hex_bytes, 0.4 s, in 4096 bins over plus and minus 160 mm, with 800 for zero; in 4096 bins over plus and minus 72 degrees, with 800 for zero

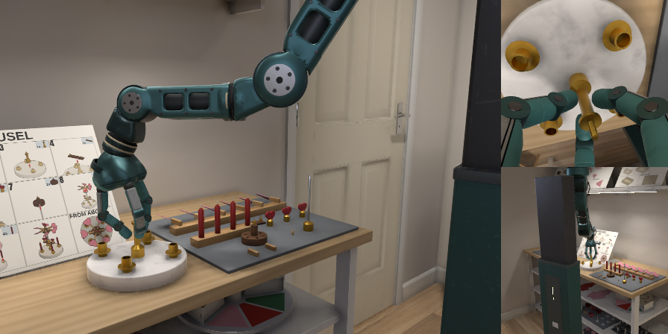R -222 277 813, 22 98 1, 97 -22 6, 18, tips 0 -16 151, 15 9 152, -15 9 152. Base. Camera 1162, 0 18 98, 100 0 0

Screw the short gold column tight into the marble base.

7ED80A8067FD8E940FDD08007F380580480A80C7FA80380E800800800
